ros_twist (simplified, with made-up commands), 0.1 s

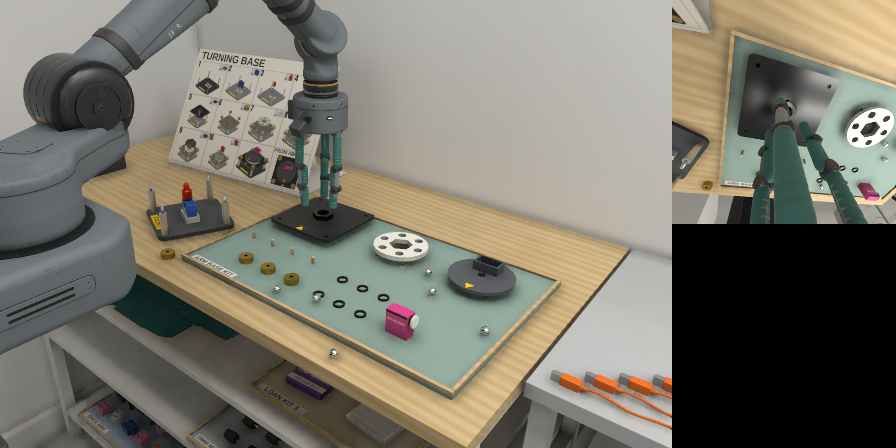R 624 52 869, -1 -1 -100, 85 -52 0, 48. Camera -171 -648 1319, 69 58 -43, 64 -77 1

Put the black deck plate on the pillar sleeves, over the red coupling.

twist: {linear: {x: 0.011, y: -0.008, z: -0.005}, angular: {x: 0.00, y: 0.00, z: 0.00}}
gripper: {position: 0.048}
